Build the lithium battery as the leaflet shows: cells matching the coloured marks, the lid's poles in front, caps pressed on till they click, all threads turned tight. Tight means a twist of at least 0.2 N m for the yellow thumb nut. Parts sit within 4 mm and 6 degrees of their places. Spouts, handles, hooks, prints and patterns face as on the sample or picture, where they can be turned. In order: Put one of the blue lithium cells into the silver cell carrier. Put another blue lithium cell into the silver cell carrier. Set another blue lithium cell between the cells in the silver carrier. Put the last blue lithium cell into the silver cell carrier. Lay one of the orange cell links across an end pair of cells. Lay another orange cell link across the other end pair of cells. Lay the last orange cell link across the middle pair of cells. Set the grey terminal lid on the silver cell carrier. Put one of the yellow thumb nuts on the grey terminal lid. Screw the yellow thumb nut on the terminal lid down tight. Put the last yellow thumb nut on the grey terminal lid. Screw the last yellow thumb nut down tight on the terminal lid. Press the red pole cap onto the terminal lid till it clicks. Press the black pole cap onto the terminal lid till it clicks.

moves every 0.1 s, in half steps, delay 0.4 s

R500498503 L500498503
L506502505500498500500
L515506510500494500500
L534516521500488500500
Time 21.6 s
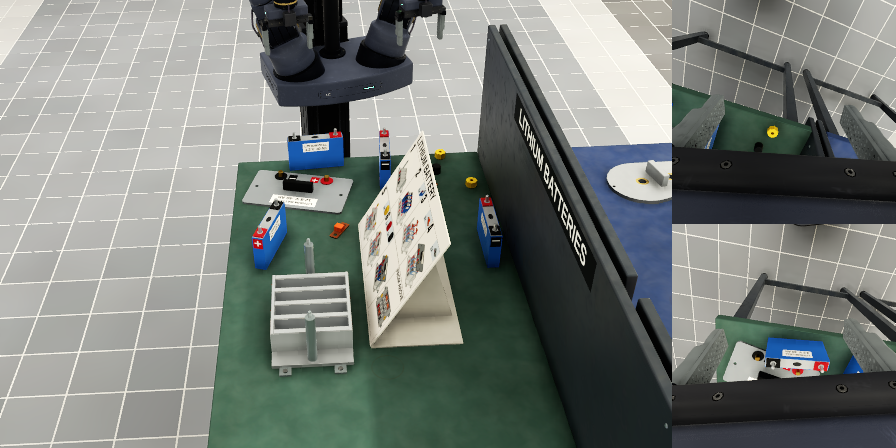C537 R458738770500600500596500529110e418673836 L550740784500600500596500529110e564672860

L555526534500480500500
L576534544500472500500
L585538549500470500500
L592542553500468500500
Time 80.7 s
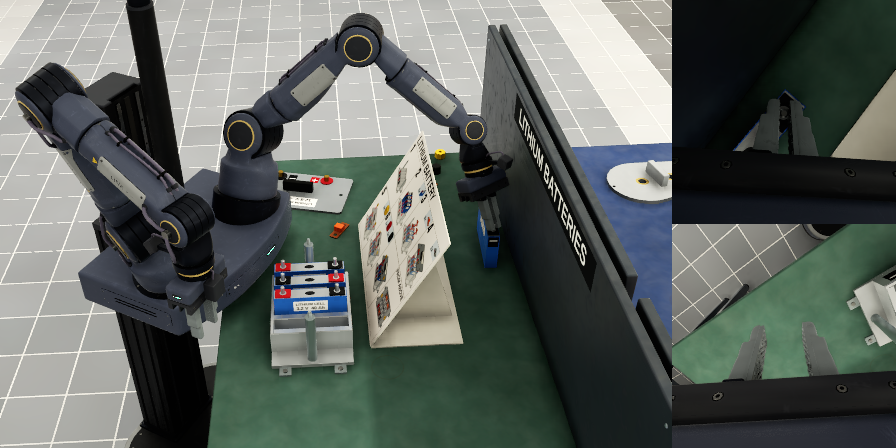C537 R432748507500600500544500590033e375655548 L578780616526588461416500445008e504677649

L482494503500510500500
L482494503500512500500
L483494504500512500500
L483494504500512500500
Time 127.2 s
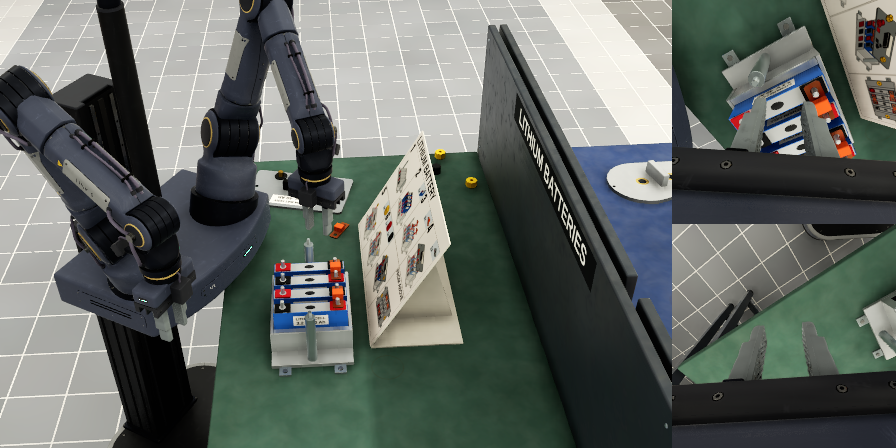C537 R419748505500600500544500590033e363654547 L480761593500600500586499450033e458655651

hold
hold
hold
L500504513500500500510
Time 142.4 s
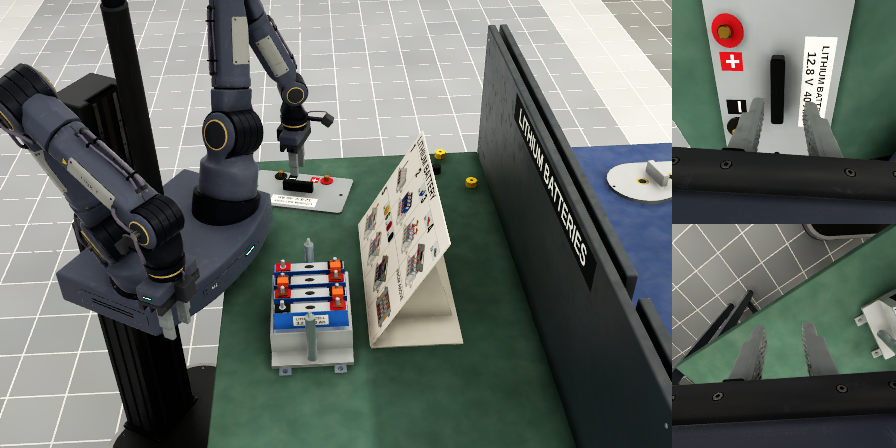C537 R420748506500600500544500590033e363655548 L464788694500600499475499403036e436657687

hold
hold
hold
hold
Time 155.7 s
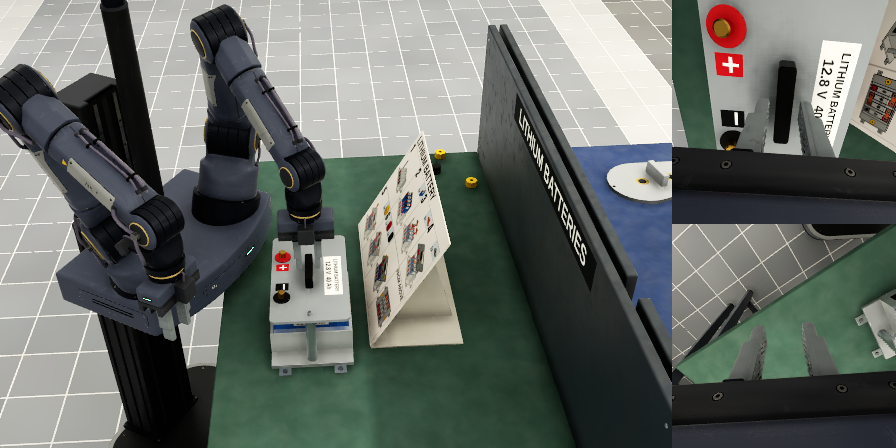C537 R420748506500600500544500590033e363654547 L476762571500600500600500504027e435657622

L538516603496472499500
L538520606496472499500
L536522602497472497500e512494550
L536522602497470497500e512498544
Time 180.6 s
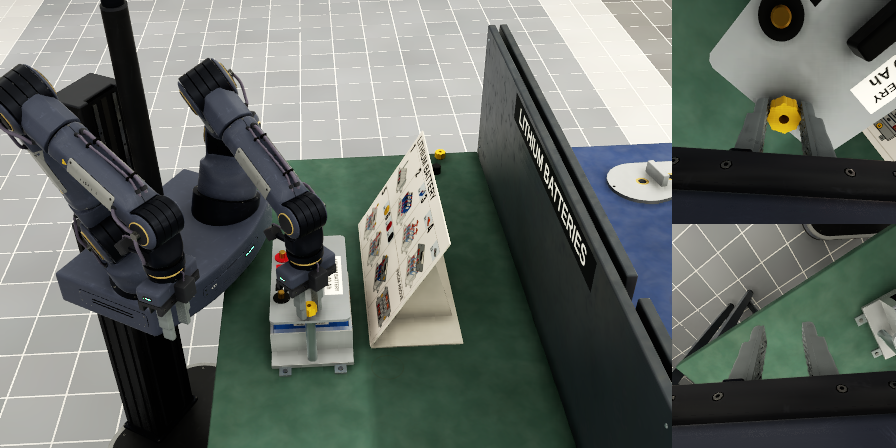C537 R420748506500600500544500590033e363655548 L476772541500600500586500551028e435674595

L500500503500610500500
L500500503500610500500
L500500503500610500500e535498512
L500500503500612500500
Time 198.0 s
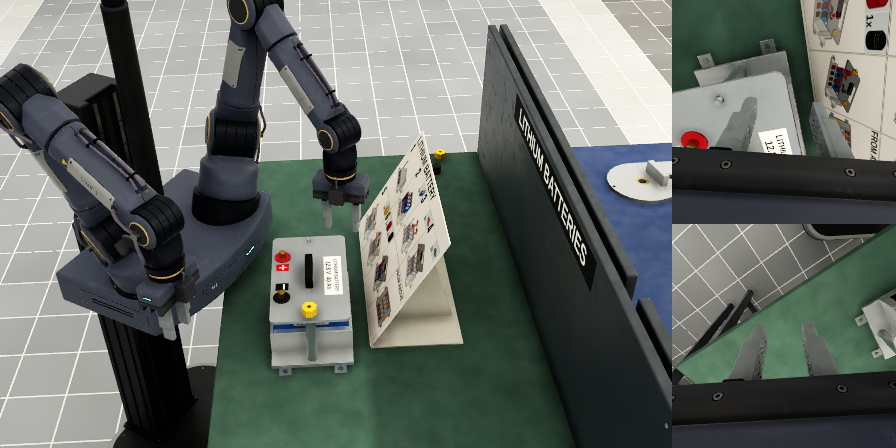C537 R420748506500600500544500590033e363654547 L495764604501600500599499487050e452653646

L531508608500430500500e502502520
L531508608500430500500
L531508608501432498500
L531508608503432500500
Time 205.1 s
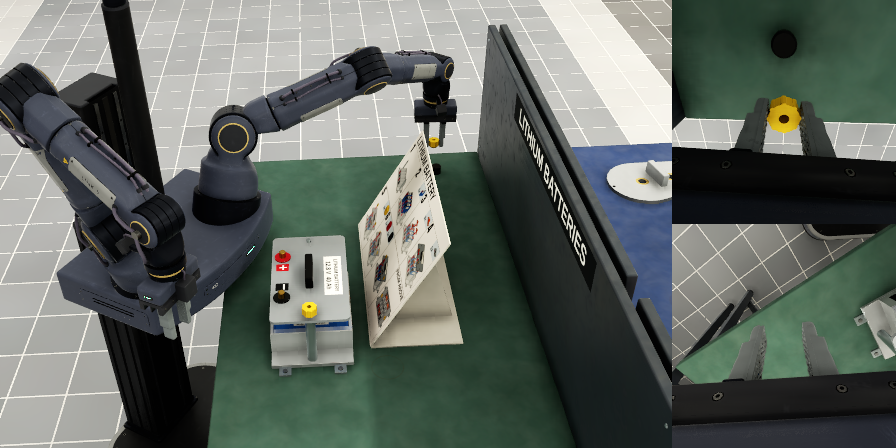C537 R420748506500600500544500590033e363654548 L553790725501600500400501502028e507699666

L421476429
L421474429500496500500
L422474428500494500500
L423476426500494503500e438452447
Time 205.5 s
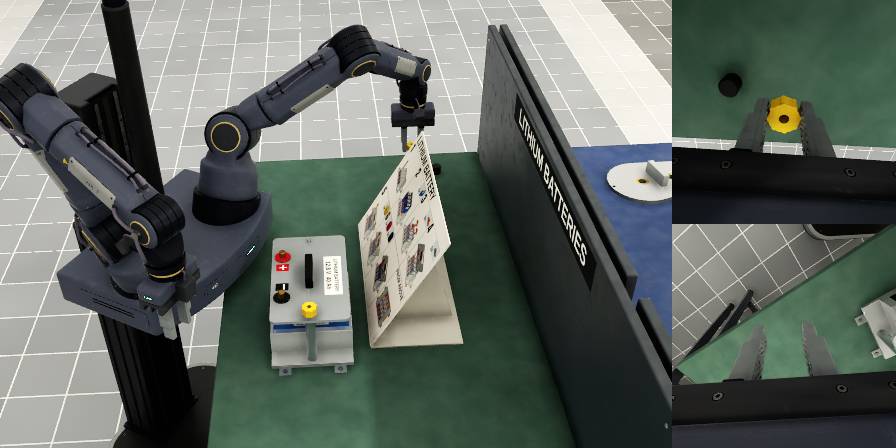C537 R420748506500600500544500590033e363655548 L536785709500600500400500498028e498683653

L426476423500496503500e435458444
L433476421500496500500e429462444
L434476417500496500500
L437476414499494502500
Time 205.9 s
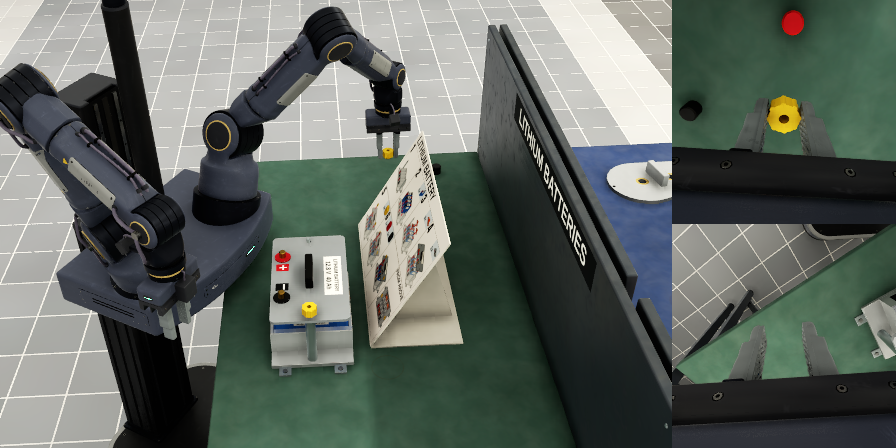C537 R420748506500600500544500590033e363654548 L519780694501600500400501494028e483669642

L444476412
L448474408499496502500
L452476406500496500500
L456476404500496500500
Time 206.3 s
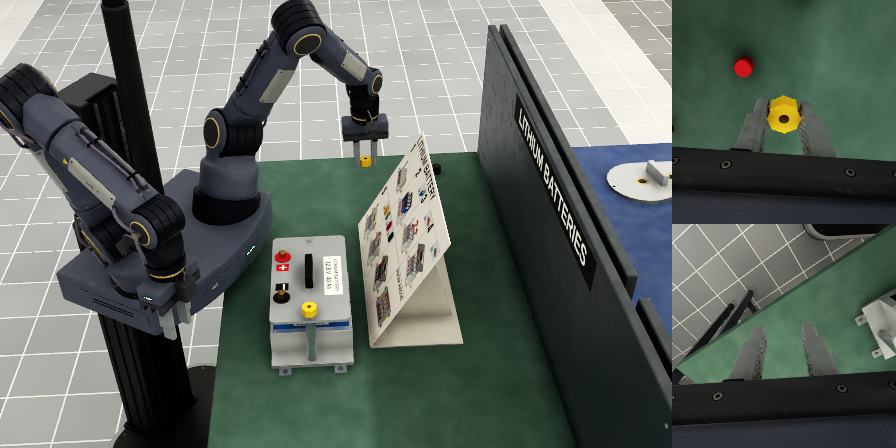C537 R420748506500600500544500590033e363654547 L505775676501600500400501491028e467662630

L457476403500496500500
L461476401499496502500
L463476402499496502500
L464476401499496502500e396538456
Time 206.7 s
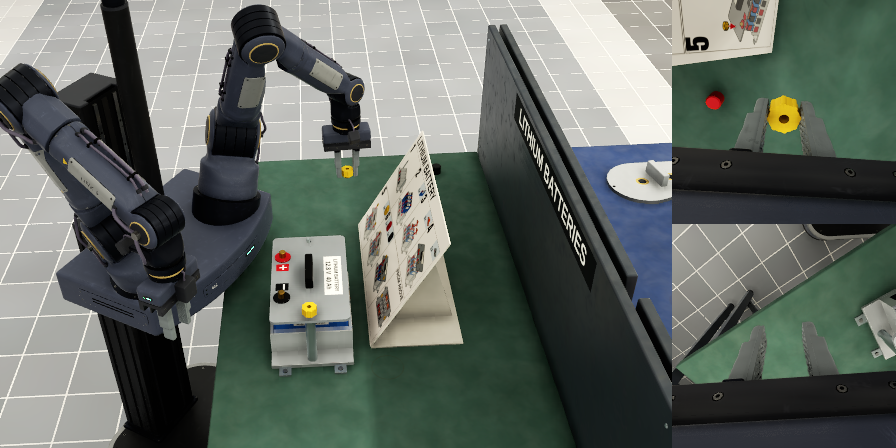C537 R420748506500600500544500590033e363654547 L494770656500600500401500488028e446662614

L466478402497496500500e401540468
L466478402497496500500
L464476403499496502500
L467478409499496502500
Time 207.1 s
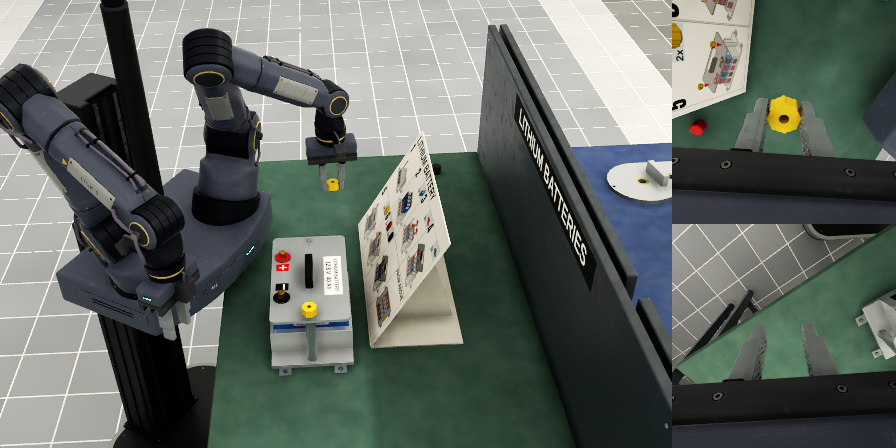C537 R420748506500600500544500590033e363654547 L486765635500600501401500484028e422669602

L471484417499496502500
L478500434
L482516453500498500500
L492522475
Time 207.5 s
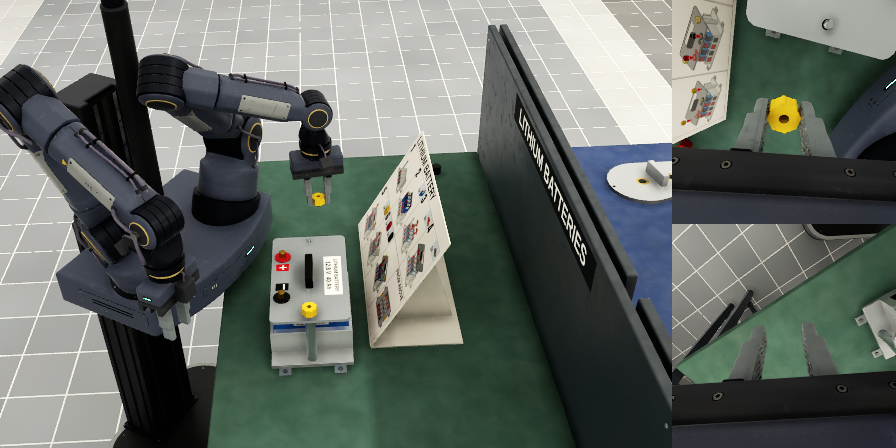C537 R420748506500600500544500590033e363655548 L478760614500600501402500481028e404677599

L498520493
L502512501497500500500
hold
hold
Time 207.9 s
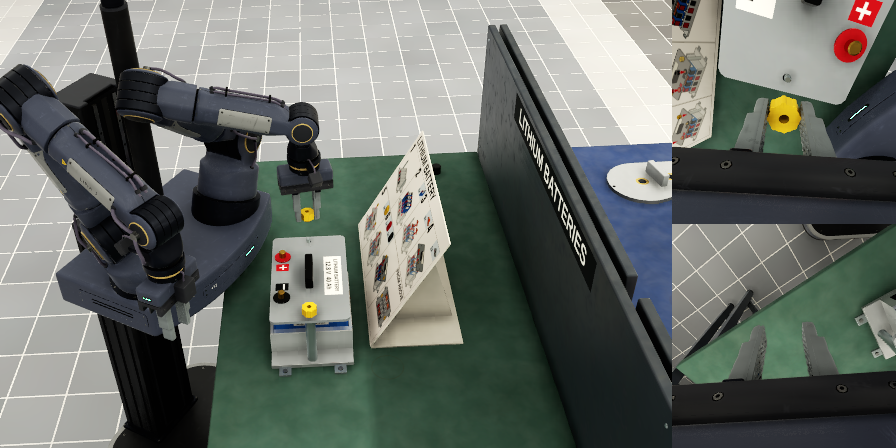C537 R420748506500600500544500590033e363655548 L473761601500600501402500479028e398682597

hold
hold
hold
L502502504
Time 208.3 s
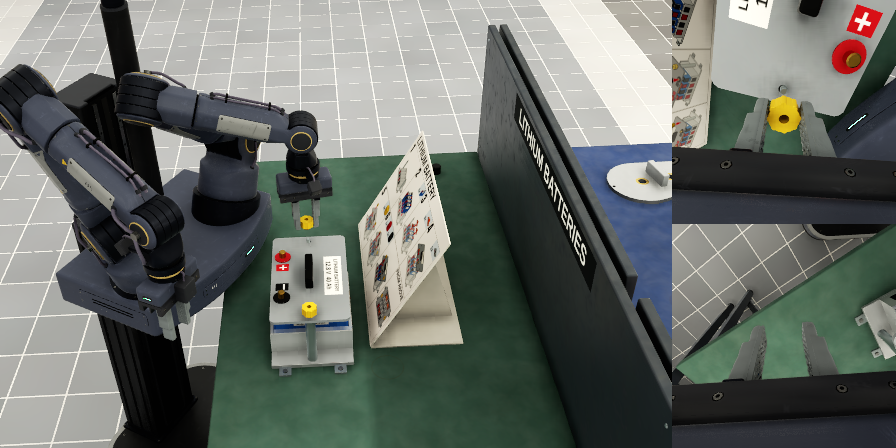C537 R420748506500600500544500590033e363655548 L474763600500600500402500479028e399682597

hold
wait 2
L500508503
L500516500
L500524497
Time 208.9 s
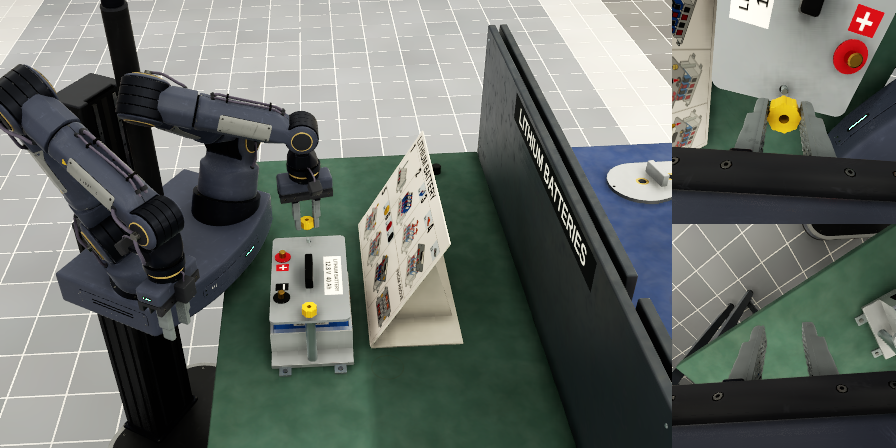C537 R420748506500600500544500590033e363655548 L474764600500600500402500479028e399682596

L500526497e506514484
L500520500
L500514503
L500512503
L499510502
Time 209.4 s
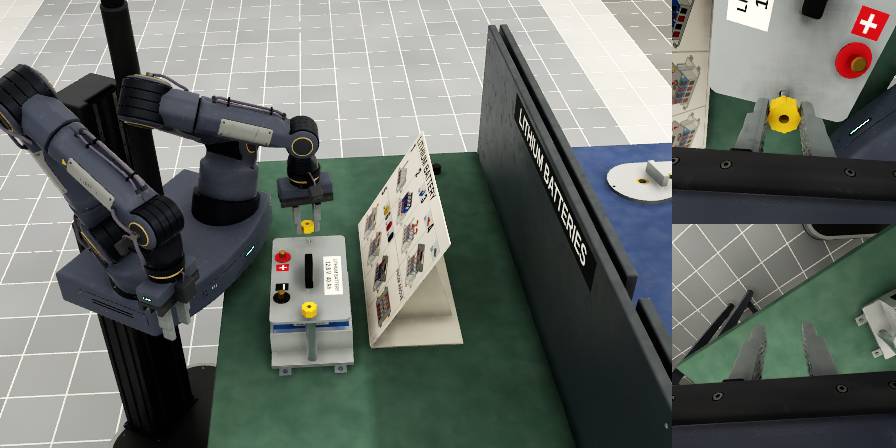C537 R420748506500600500544500590033e363654548 L474768599500600500402500479028e400684594

hold
hold
L499500504
hold
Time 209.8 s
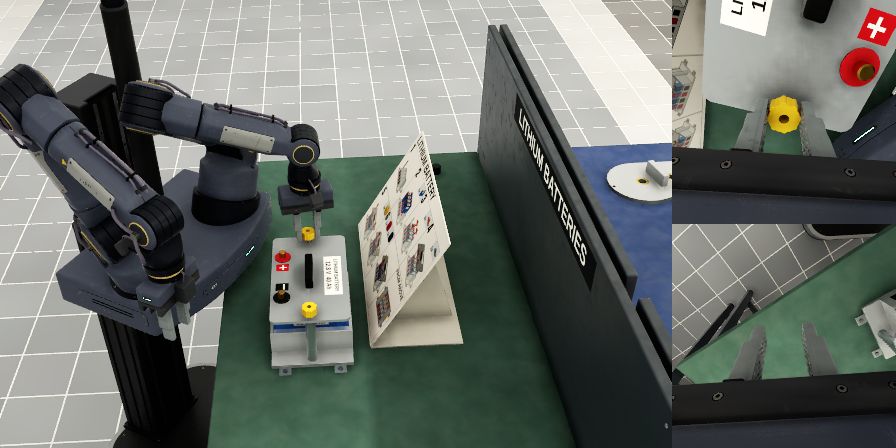C537 R420748506500600500544500590033e363654547 L474771599500600500402500479028e401685593

L499500504500508500500
L499500504500546500500
L499500504500588500500e515462526
L499500504500610500500
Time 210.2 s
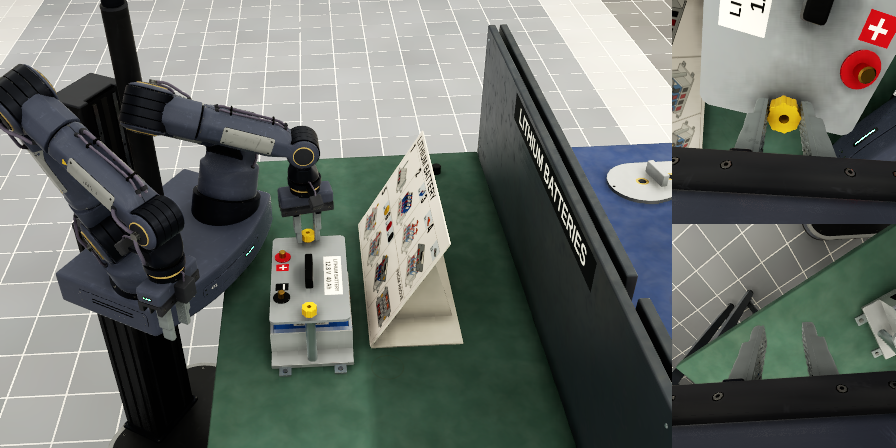C537 R420748506500600500544500590033e363654547 L474771599500600500402500479028e401685593

L499500504500612500500
L499500504500614500500e529450543
L499500504500612500500
L499500504500612500500
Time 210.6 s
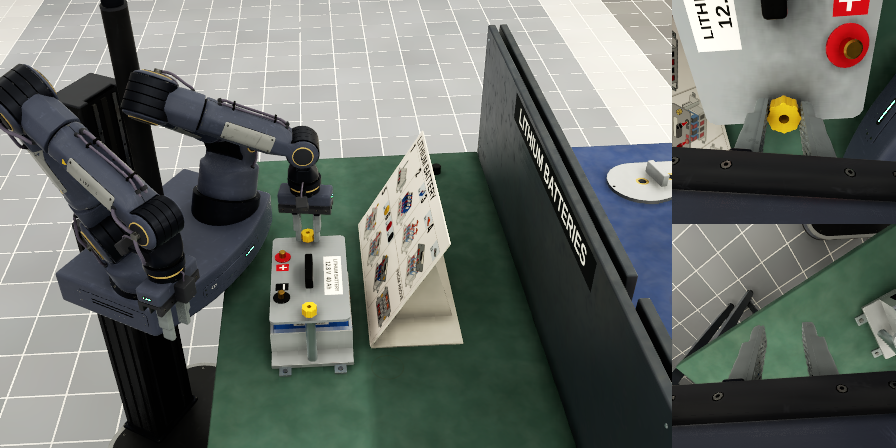C537 R420748506500600500544500590033e363654547 L474771599500600500405500531028e404678598

L499500504500612500500e536458547
L499500504500612500500
L499500504500612500500
L499498504500612500500e545466549
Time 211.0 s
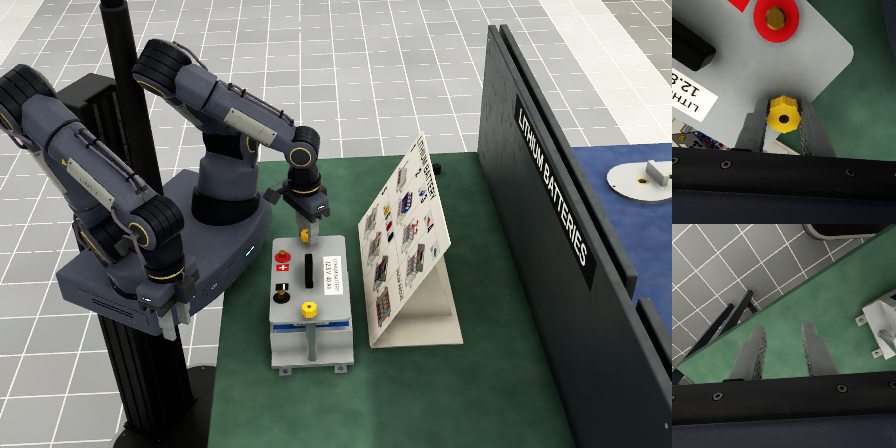C537 R420748506500600500544500590033e363654547 L474771599500600500460500592028e411667607

L499498504500610500500
L499498504500612500500e546474548
L499498504500612500500
L499498504500612500500e544484543
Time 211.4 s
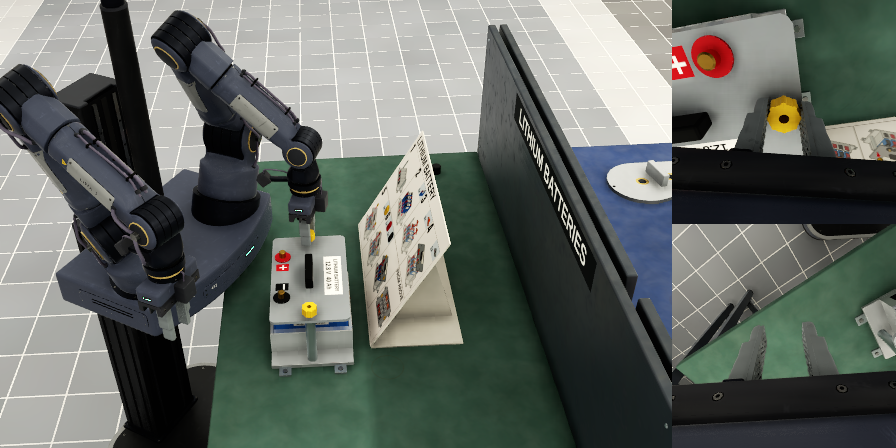C537 R420748506500600500544500590033e363654548 L474771599500600500540500591028e420659618

L499498504499612502500
L499498504500612500500
L499498504500612500500e541492535
L499498504499610502500
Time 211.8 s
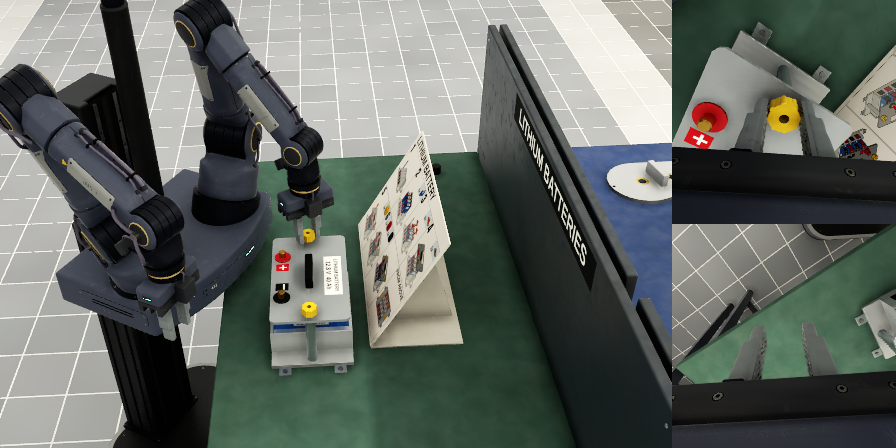C537 R420748506500600500544500590033e363654548 L474771599500600500595500531028e430654628

L499498504500612500500
L499498504500612500500e533500529
L499498504500612500500
L499498504500614500500
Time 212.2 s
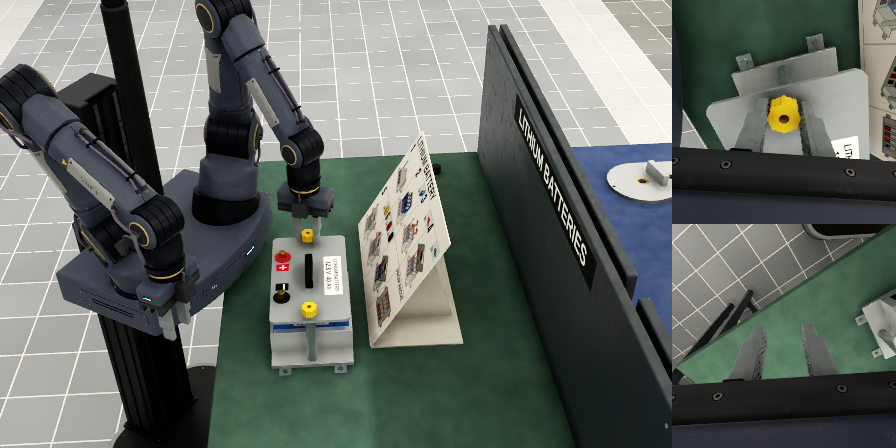C537 R420748506500600500544500590033e363654548 L474772599500600500587500451028e439653635

L499498504502612501500e530502523
L499498504500610500500
L499498504500612500500
L499498504500610500500e524502515
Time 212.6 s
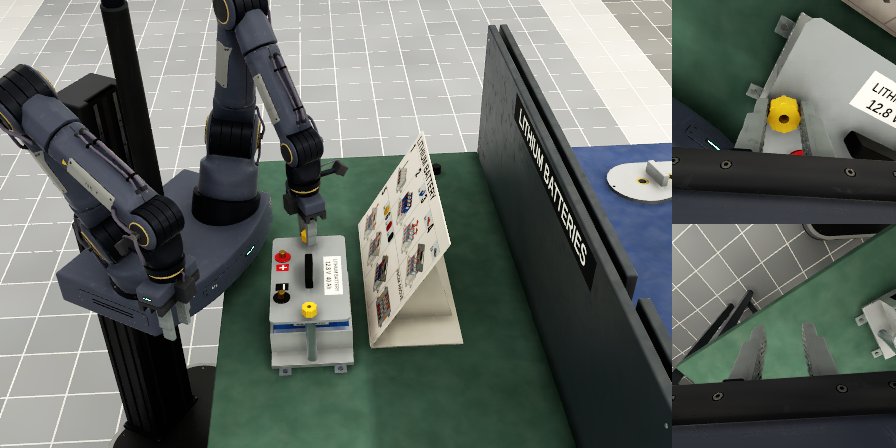C537 R420748506500600500544500590033e363655548 L474772599500600500521500402028e447653642

L499498504500604500510
L499498504501566498500
L499496504500514500500
L499496504500456500500
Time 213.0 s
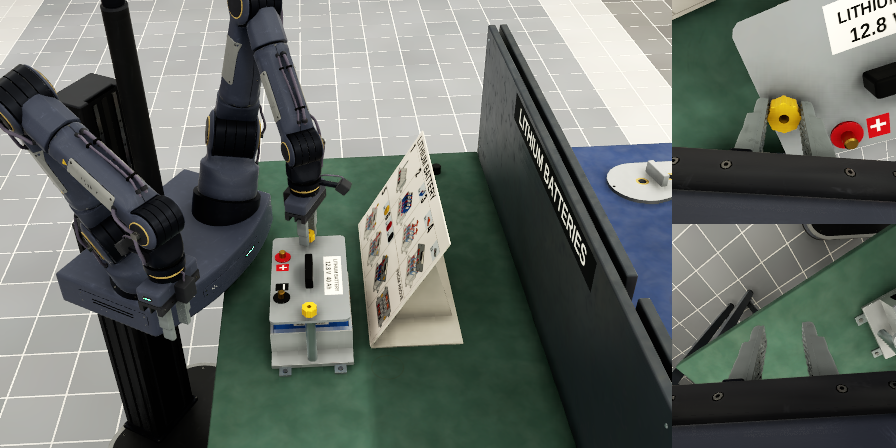C537 R420748506500600500544500590033e363655548 L474772599500600499443499418028e453653646

L500498503501412498500
L499500502501394498500e473496477
L499500502500388500500
L499500502500386500500
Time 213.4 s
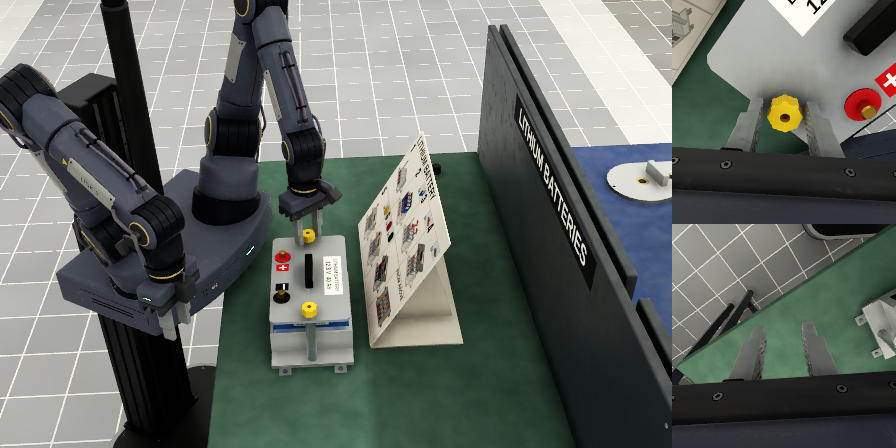C537 R420748506500600500544500590033e363654547 L474771599500600499431499427038e454653647

L499500502500388500500e468498475
L499498502500386500500
L497498503500388500500
L499500502500390500500e464502472
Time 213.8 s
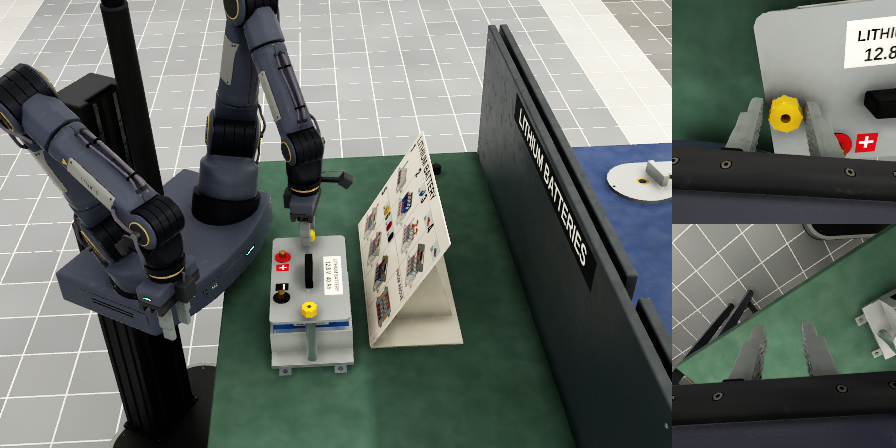C537 R420748506500600500544500590033e363654547 L474771599500600500505500400038e449653643

L499500502500388500500
L499498502500386500500
L500500503500388500500e460506463
L500500503500388500500
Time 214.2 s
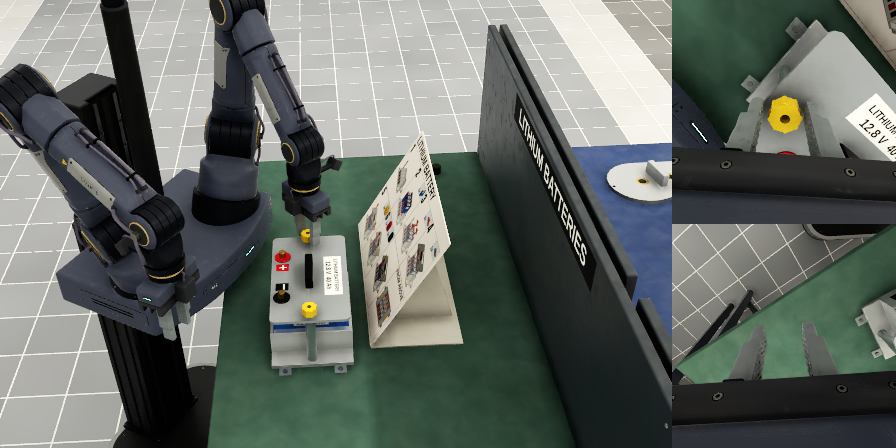C537 R420748506500600500544500590033e363654548 L474771599500600500577500436038e441653637

L499500502500390500500
L497500503500388500500e454516455
L497500503500390500500
L499498502500388500500
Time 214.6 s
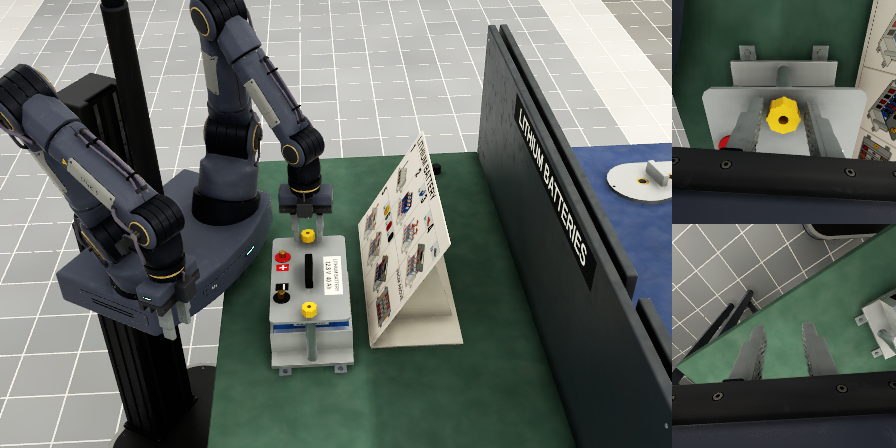C537 R420748506500600500544500590033e363654548 L474771599500600500599500515038e432654630

L500498503500388500500e452530451
L500500503500390500500
L499500502500388500500
L499500502500388500500e458540448
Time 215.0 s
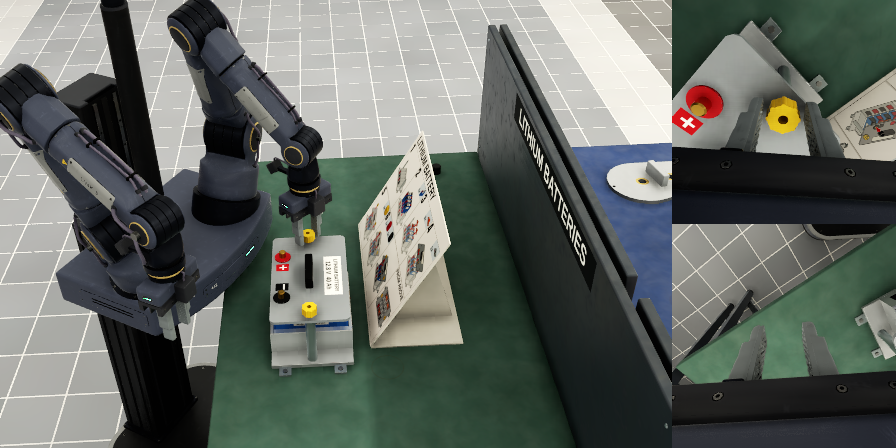C537 R420748506500600500544500590033e363654547 L474771599500600500555500583038e423657621

L500500503500390500500
L500500503500388500500e462548452
L500498503500388500500
L499498502500388500500e470550456
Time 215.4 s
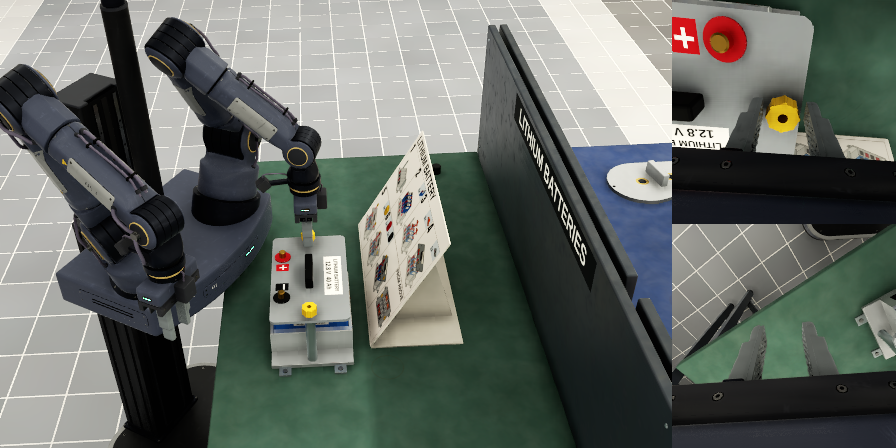C537 R420748506500600500544500590033e363654548 L474771599500600500476500597038e413665610

L499500502498388499500
L500500503498388499500e477552459
L499500504500396500462
L499500504500438500500
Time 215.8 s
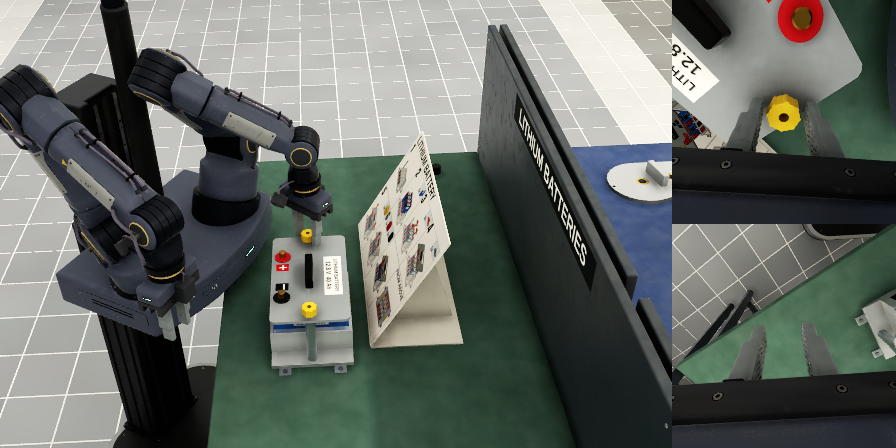C537 R420748506500600500544500590033e363655548 L474771599500600501412500548038e405676600

hold
hold
hold
hold
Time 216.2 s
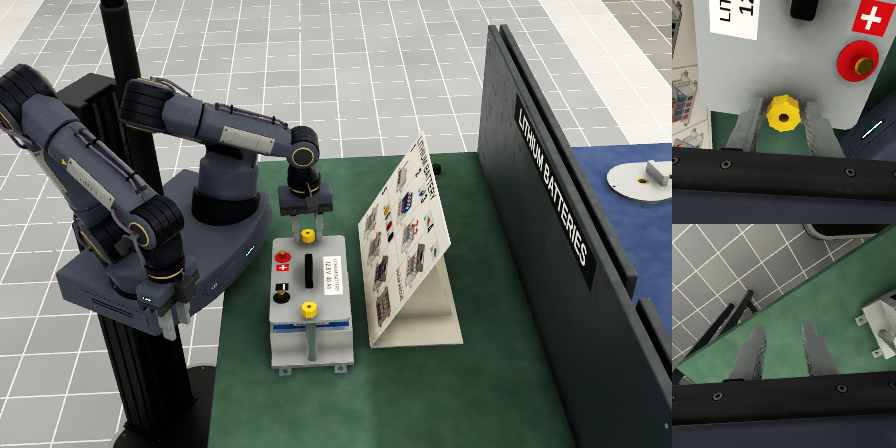C537 R420748506500600500544500590033e363654547 L474771599500600501402500481038e401685593

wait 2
L500500503499546502500e508482512
L500500503499592502500
L499500502500612500500
L499500502499612502500e527448539
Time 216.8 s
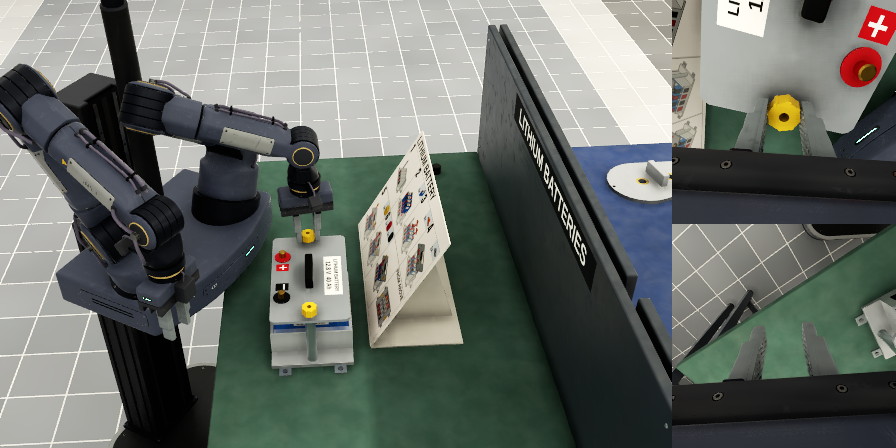C537 R420748506500600500544500590033e363654547 L474771599500600500402500481028e401685593

L499500502499614502500
L497500503500610500500
L497500503500610500500e536454544
L497500503500614503500
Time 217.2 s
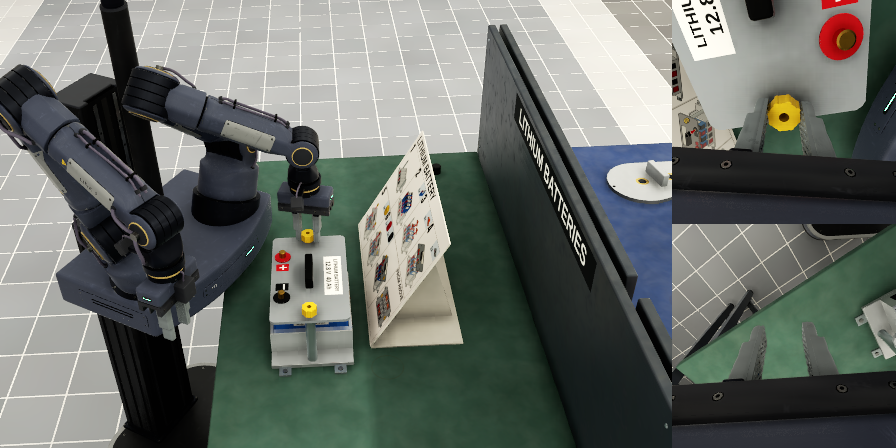C537 R420748506500600500544500590033e363655548 L474771599500600500410500543028e405675600

L497500503502612501500
L496500505500610500500e542466549
L496500505502612501500
L498500506502614501500
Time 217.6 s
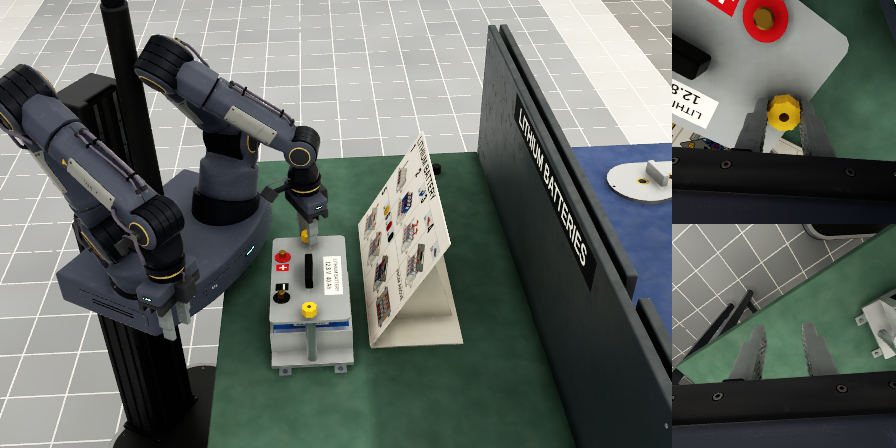C537 R420748506500600500544500590033e363654547 L474771599500600500471500596028e413665610

L498500506502610501500e546476545
L498500506502612501500
L498500506500610500500e544484541
L498500506500612500500
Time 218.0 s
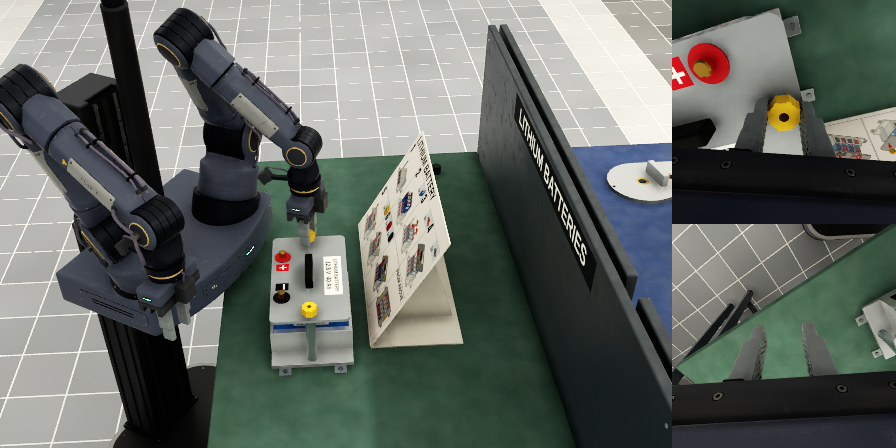C537 R420748506500600500544500590033e363654547 L474771599500600500551500586028e423657621

L499500507502610501500
L499500507500612500500e541492535
L499500507500612500500
L499500507500610500500
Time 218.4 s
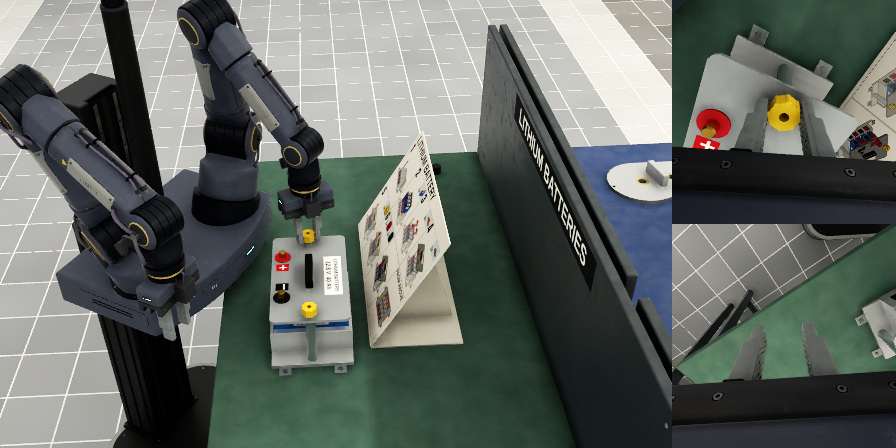C537 R420748506500600500544500590033e363654548 L474772599500600500598500520028e433654630

L500500506500612500500
L500500506500612500500e530500526
L500500506500612500500
L500500506500612500500
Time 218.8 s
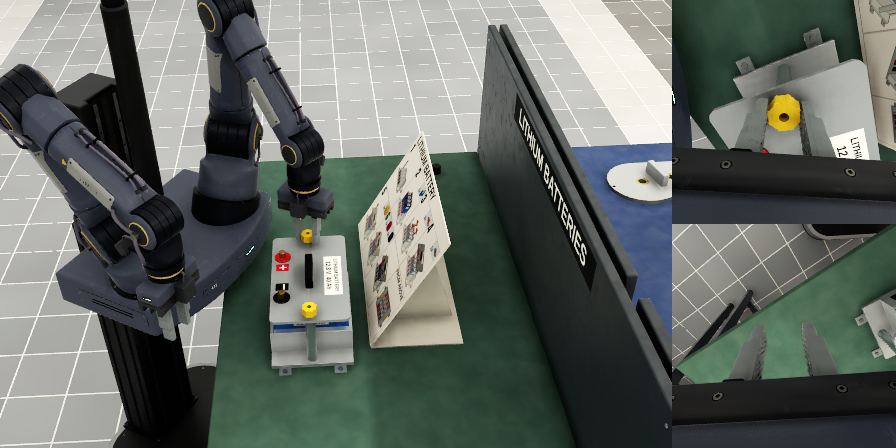C537 R420748506500600500544500590033e363654547 L474772599500600500581500441028e442653637

L502500504500610500500
L502500504500610500500e524502518
L502500504500612500500
L502500504500604500510
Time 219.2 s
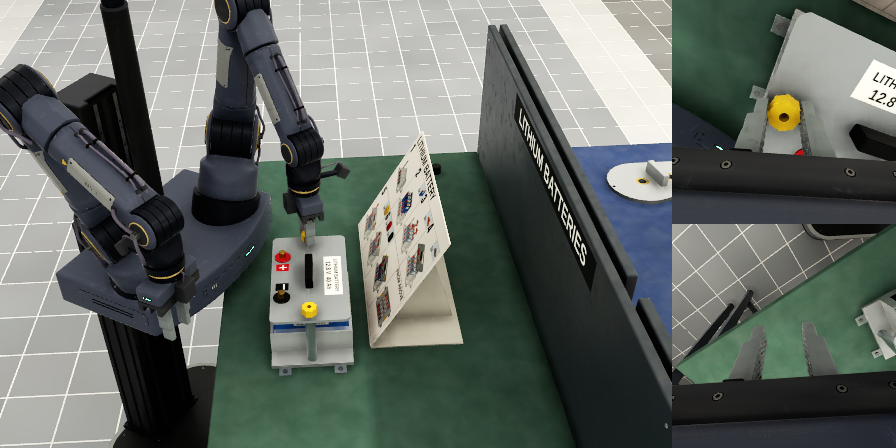C537 R420748506500600500544500590033e363655548 L474772599500600500511500401028e449653642

L502500504500564500500
L500500503500514500500
L500500503500456500500
L500500503500412500500
